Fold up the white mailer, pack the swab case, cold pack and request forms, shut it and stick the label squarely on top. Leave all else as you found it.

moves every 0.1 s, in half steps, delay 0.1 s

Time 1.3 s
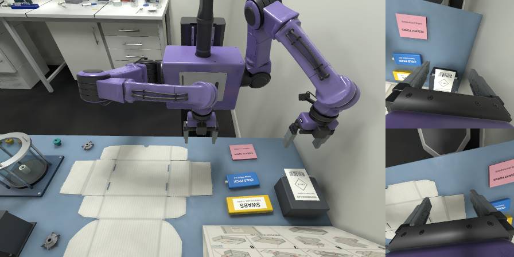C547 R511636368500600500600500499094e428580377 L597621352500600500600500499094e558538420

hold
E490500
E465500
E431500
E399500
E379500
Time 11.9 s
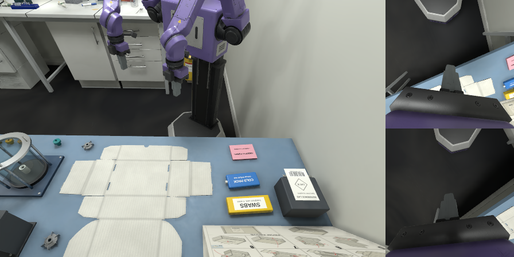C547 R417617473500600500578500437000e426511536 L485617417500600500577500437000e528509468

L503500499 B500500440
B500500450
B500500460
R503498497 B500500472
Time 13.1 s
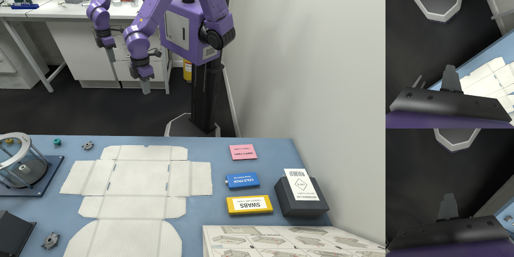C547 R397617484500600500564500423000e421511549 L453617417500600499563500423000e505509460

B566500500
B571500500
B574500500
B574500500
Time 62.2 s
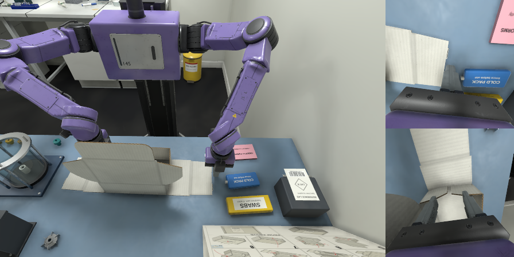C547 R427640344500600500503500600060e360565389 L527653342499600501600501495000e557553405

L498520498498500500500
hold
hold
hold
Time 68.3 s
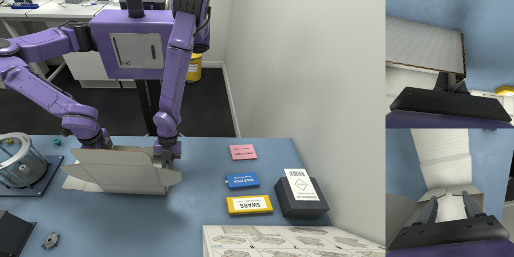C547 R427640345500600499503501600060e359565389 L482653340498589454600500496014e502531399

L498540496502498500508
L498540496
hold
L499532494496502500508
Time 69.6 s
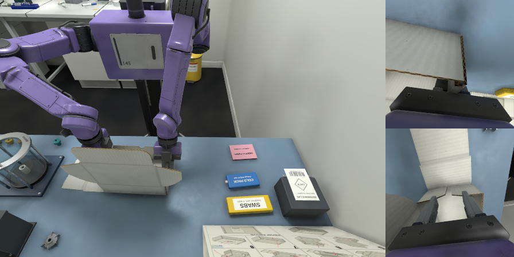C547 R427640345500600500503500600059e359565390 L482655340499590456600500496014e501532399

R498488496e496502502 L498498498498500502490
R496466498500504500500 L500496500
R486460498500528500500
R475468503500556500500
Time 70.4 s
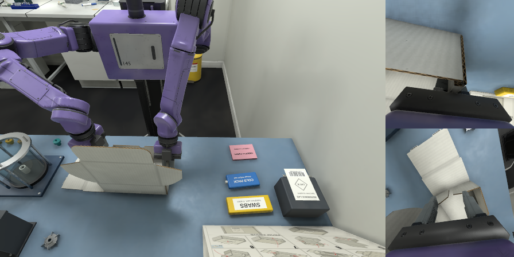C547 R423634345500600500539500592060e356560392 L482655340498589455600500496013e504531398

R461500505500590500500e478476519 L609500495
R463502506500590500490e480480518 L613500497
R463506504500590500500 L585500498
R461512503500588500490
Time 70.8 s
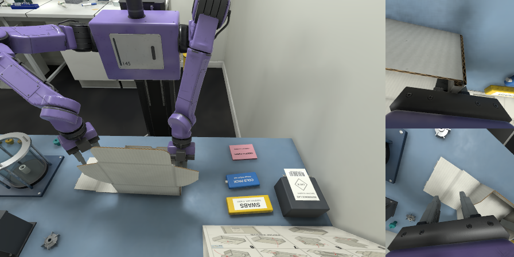C547 R416634346500600499579500561047e352555395 L497655340498589455600501496013e517531399

R462518501500588500500
R462526499500586500472e489492511
R458550497500566500500 L500500500
R457576493500542500491
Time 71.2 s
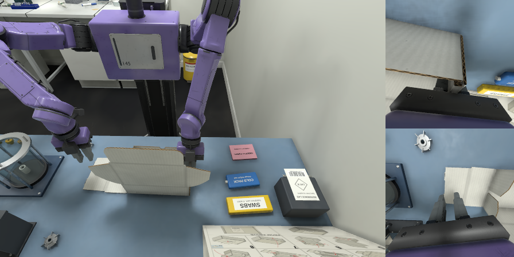C547 R410636346500600499599500515009e350552398 L502655340498589455600500496013e522531399

R459604491500520500500
R467616492e498558484
R480598496
R492564499
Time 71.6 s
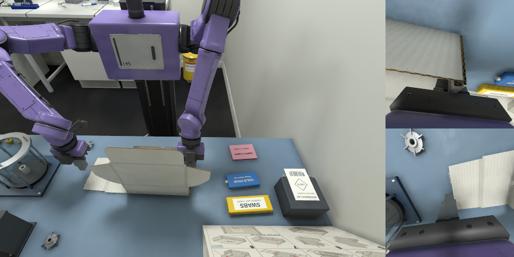C547 R403651345500600500600500496000e349558397 L502655340498589455600500496013e522532399

R500530500
hold
hold
hold
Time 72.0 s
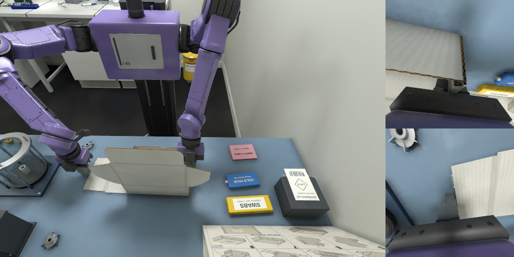C547 R402659345500600499600500496000e349563395 L502655340498589455600500496013e522532399

R512500499
R520500500
R522500501
R514496500500500496500
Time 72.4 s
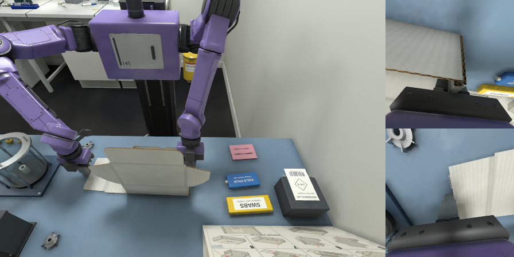C547 R404659345500600499600500496000e350562395 L502655340498589455600500496013e522532399

R510484499500500480500
R512468499499500460500
R516454500499500445500e419524555
R524444501497500439500e421534557
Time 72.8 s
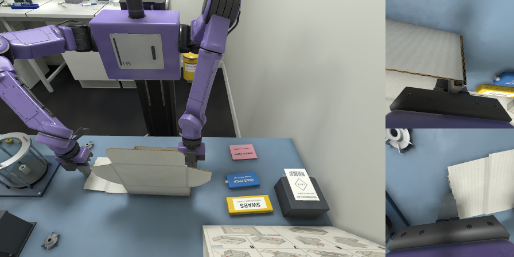C547 R405656345511599499599489496000e347563396 L503655339498589455600500497013e522531399

R538438501497500441500
R553438498497500443500
R571442496498500447500
R583452496498500451500
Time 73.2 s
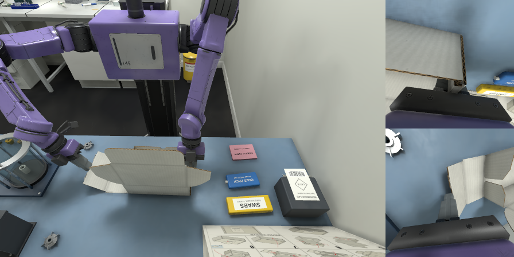C547 R411646345542591498591458496000e336567404 L503655340499589455600500497013e521531399

R587470496499500458500
R581488498498500464500
R564510500499500472500
R544526499498500480500
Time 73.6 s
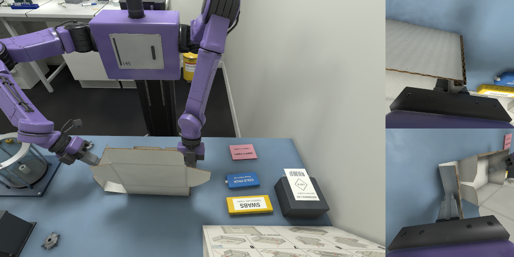C547 R424642344562579497579438497000e336571404 L503655340498589455600500496013e522532399

R518538500e504540497
R498542500499500494540e500532500
R490534503500500498540e495524505
R492520501500500500540
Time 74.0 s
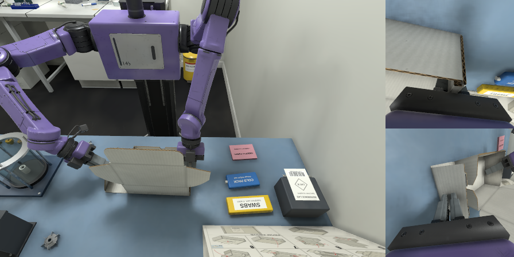C547 R427647344567574497574433497025e337577403 L502655340498589455600500496013e521531399

R498506502500500500531
hold
hold
R506496499 L498500500500498500500
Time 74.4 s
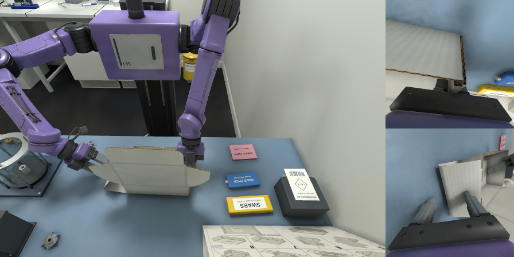C547 R426649344567574497574433497070e337578404 L502655340498589455600500496013e522532399

R538480499
R577460497500500504500
R599446498502498520500
R593444497502498536464
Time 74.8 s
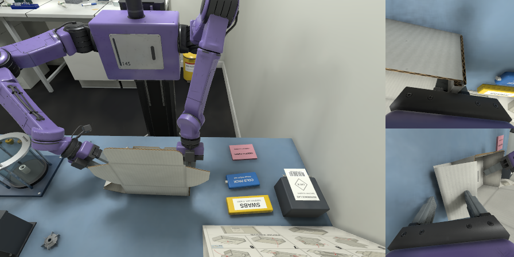C547 R433646344566575497575434497070e339577401 L502655339499589455600500497013e522532399

R561458497502500534500e576428455
Re543462477
R508494501499502508500
R504498500
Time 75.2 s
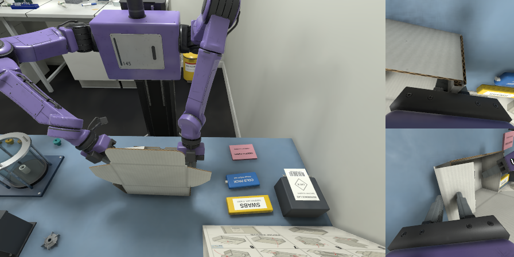C547 R443639343553585498585447496034e351566394 L503655339498589455600501497013e521532399

R524500499
R546502500500500504500
R548514500501500524500
R532530500500500548497e607454466 L502498500
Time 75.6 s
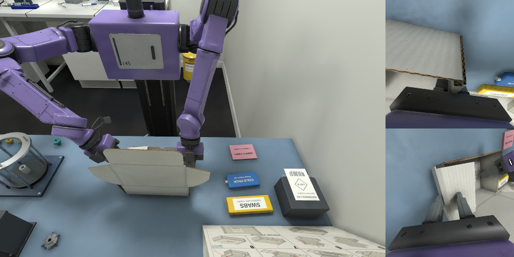C547 R447639343552585497585448497034e354565392 L502655340499589455600500497013e521532399

R514542498491504561500e618444472
R505548493477508560500
R503554488458512549500
R500554486447512540500
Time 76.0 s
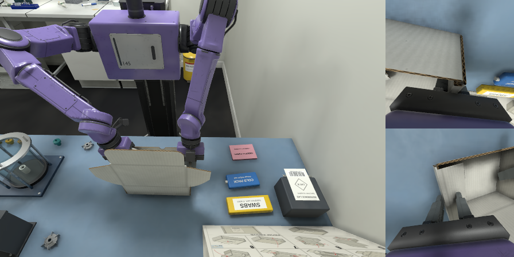C547 R450645343523597491597476497032e371557388 L503655340499590456600500498013e520531399

R496554485442510533500e619440514
R493546487442506527496e617454518
R491534491457502523500e589474515
R488520497476500517500e555488511
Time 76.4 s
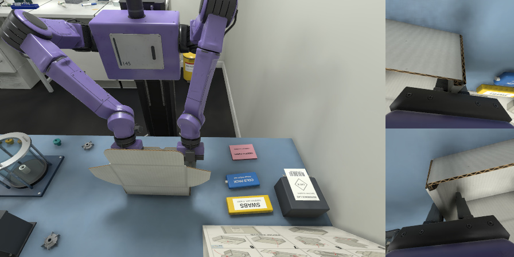C547 R449652340504592460600494496030e389546389 L503655340499590456600500497013e520531399

R488518499e528502503
R488518499499500506490
R488516499502502504490
R490518499503502506490
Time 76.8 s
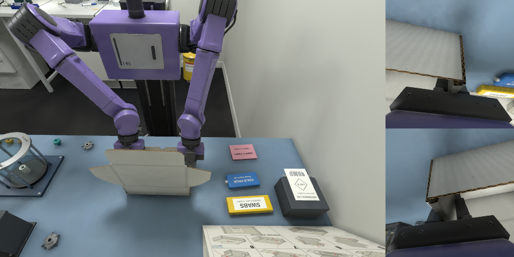C547 R449652340501588453600497497026e395544391 L503655340499590456600500497013e520531399

R492518499503502508490
R492518499503500508490
R492518499503500508490
R494518499503502508490
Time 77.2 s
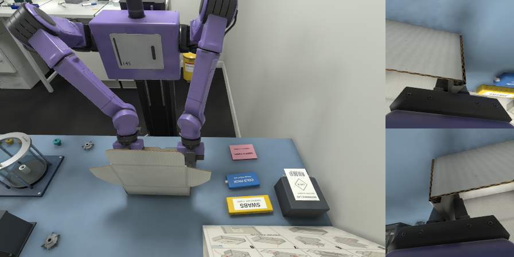C547 R449652340502588453600496497021e395544391 L503655340499590456600500497013e520532399

R494518499503502508490
R496516500501502508491
R498516498501502508491
R498516498501500506492
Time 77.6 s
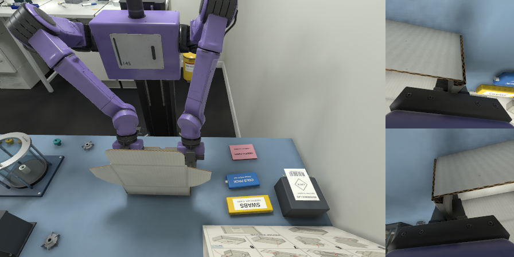C547 R448652340501589454600497497016e395544391 L503655340499590455600500497013e520532399

R498516498502500504492
R500516498502500504500
hold
R500516498
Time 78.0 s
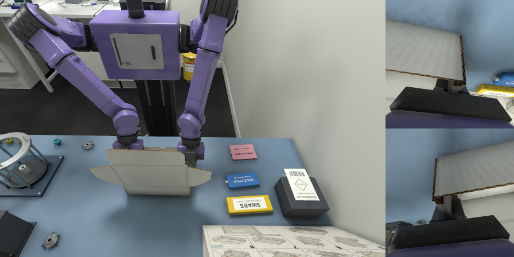C547 R448652340500589454600499497014e395544391 L503655340499589455600499497013e521532399

hold
R500518498502502502508 L494500497500502502508
R500524498 L494504497
R502532498 L494510497
R502538498502500500508 L494518497500502502508
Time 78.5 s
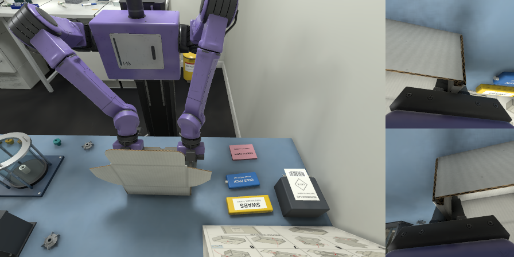C547 R448653340499589454600500497014e396544391 L503655340499589455600499497013e521532399

R502542500 L494524497
R502538498 L494530497
R500540498 L496534498
L496534498500500502508
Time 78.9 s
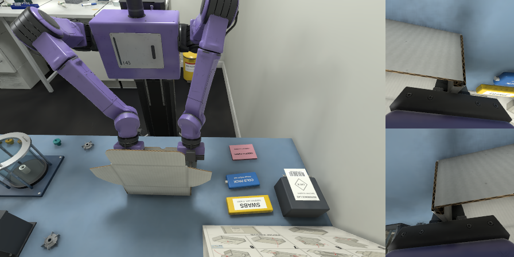C547 R448655341499589455600500496015e396546390 L503655340499589455600500497014e521532398

R500536496496500502510 L496534498500500502510
hold
hold
R501534494
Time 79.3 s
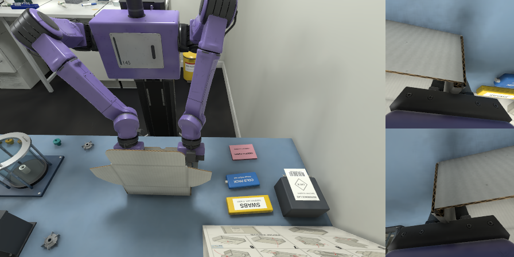C547 R448656341500590457600499496025e396547390 L503656340498590456600501497024e520533398

L497532496
hold
R499528494492502503505 L497526496494500497506
R499500494e507492505 L498498496e516498504
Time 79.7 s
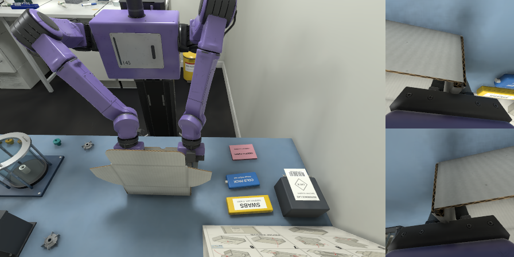C547 R448656341500590457600499497025e396547390 L503656340498590456600501497024e520533398

R499474494 L498472496
R499468494 L498466496
R499470494492500503500 L498470496
hold
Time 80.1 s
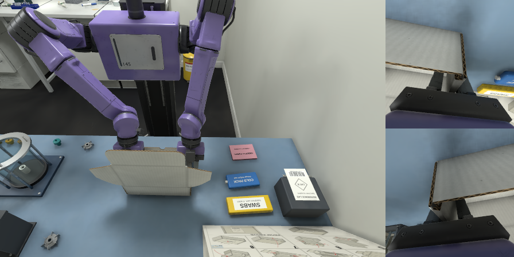C547 R448653340499590456600499496030e395545391 L502653339498590456600500496030e518529401

hold
hold
hold
hold
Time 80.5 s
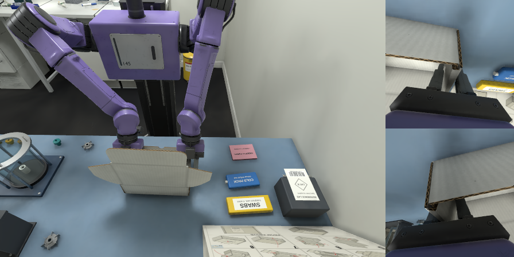C547 R448651340498589455600500496030e395543391 L502651339498589454600500497030e519528401

hold
hold
hold
hold
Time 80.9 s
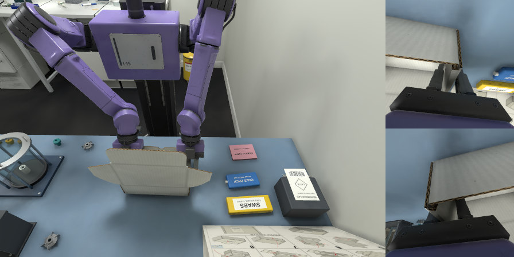C547 R448651340498589454600500496030e395543391 L502651339499589454600500497030e519528401

L500502500
hold
hold
R498514496500498500500
R495524491
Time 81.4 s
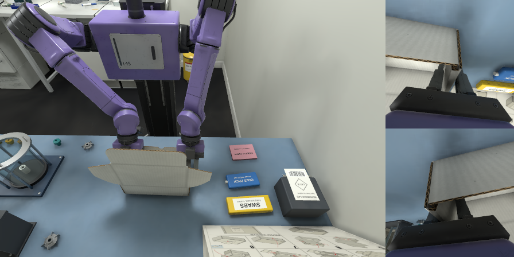C547 R448651340498589454600500496030e395543391 L502651339499589454600500497030e519528401

R495524491500496500500
hold
hold
hold
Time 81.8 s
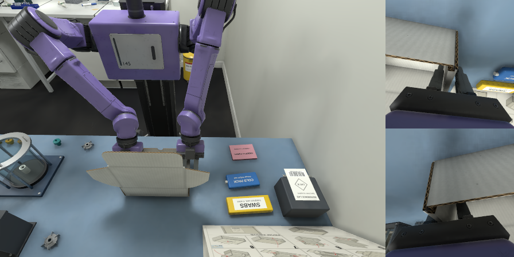C547 R447654339499589454600500498030e396545390 L502651339499589454600500497030e519528401

hold
R500502500500500500490
R500502500500500500470
hold
hold
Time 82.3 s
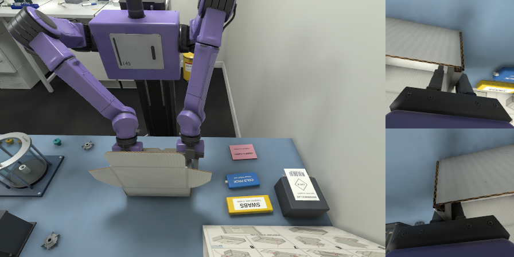C547 R447654339500589455600500498013e395545390 L502651339499589454600500497030e519529401

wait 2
R500510500500500500508
R500518500
R500526500
R500532500500500500508
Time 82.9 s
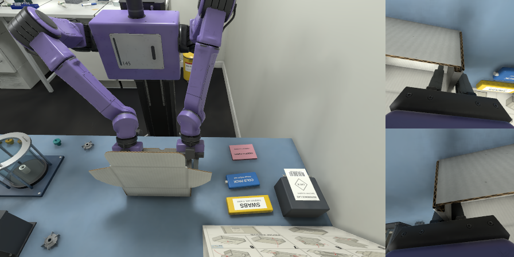C547 R447654339499589455600500498013e395545390 L502651340499589454600500497030e519529401

R500536500500500500508
R500538500 L500502498502500500500
R500536498496500500508
hold
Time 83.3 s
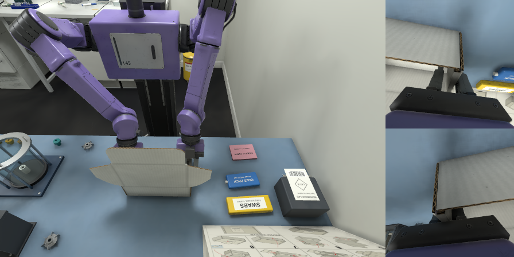C547 R447655339499590456600500498014e395546390 L502651340499589454600500497030e519529401

L501504494
L501504494
R498532496
hold
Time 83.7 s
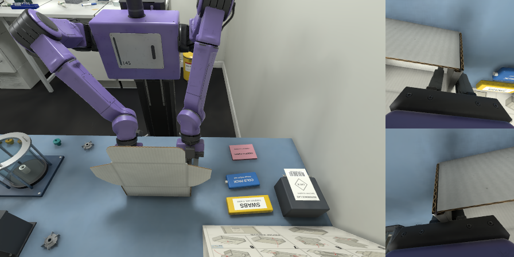C547 R447656340500590457600499498014e395547390 L502651340499589454600500497030e518528401

hold
R498532496494500501510
hold
hold
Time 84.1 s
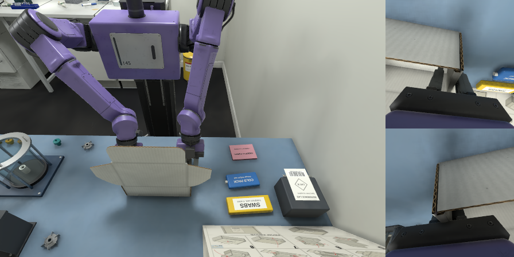C547 R447656340500590457600499498024e395547390 L502651340499589454600500497030e518528401

hold
R497512494490500503506e512504499
R497482494e503482508
R499466494e499472512
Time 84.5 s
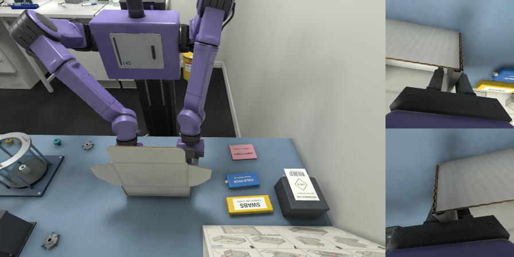C547 R447656340500591458600499498030e395547389 L502651340499589455600500497030e518528401

R501466494
hold
hold
hold
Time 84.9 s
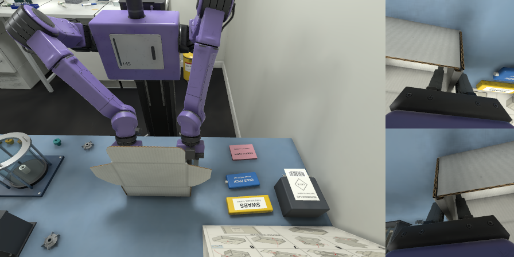C547 R447652339499589455600500498030e394544391 L502651339499589455600500497030e518528401

hold
hold
Le522506499
Le544512499
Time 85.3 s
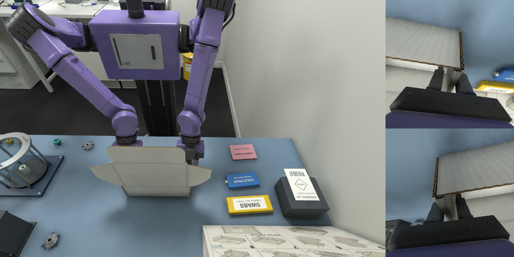C547 R447652339499589454600500498030e395543391 L502651339499589455600500497030e518528401

L500500500e566518500
R500500500 Le576526501
Le582532504
R499486506508502499500 L501486506508500499500e551512510
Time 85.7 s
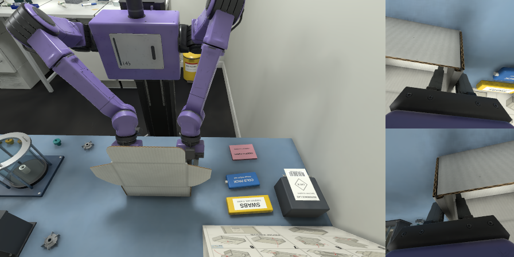C547 R447651339499589454600500498030e395543391 L502651339499589455600500497030e527531401

R498468514520502498500 L501466510518500498500e526488519
R498448520530500500500 L498448514528498499500e525482527
R497440526536500500500 L496438518534498500500e545494528
R498430532544500499500 L497430528544498499500e561508528
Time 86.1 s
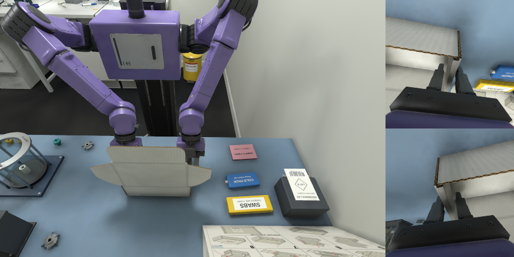C547 R447647341499592462600500497030e391542391 L503647341500592462600499497030e534531404

R499408544557500499500 L503408543559500499500e557510525
R498402550561500497500 L502402549563500499500e538506519
R497424540547498498500 L499424540548502502500e519502510
hold
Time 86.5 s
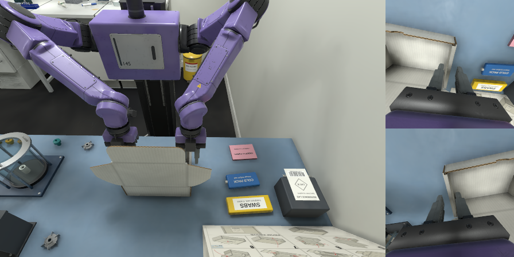C547 R447634347499599488600500497030e382542392 L503634346500599489600499498030e543531408

hold
hold
R502500500
L500500500
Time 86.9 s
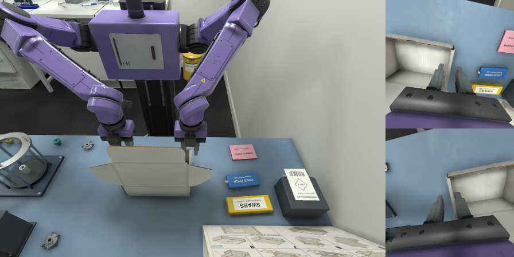C547 R447629350500600499600500498030e381542391 L502629349499600500600501497030e544531409

hold
L498498500
R500498502 L500498500
L500498500
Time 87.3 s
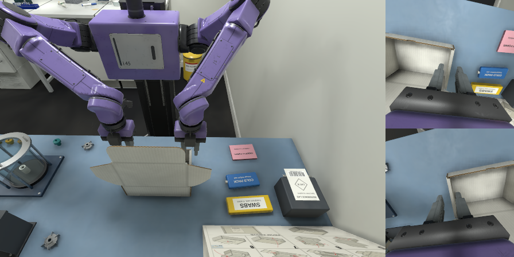C547 R447629350500600499600500498030e381542391 L502629349500600500600500498030e543531409

hold
hold
hold
hold
B502500500
